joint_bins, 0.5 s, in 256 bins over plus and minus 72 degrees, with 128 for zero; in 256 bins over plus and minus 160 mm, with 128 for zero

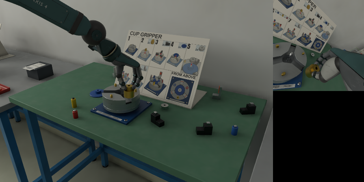R joints -9 31 94 18 0, 683 119 148, 0 0 -100, 99 17 0, 17, tips 15 30 124, 24 64 126, 6 61 125. Torso joints 626. Base. Camera 524 -651 505, 21 88 -43, 97 -25 -3

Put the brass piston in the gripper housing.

115 128 122 134 128 7 128 128 128 128 128 128 128 128 128 128 128 128 128
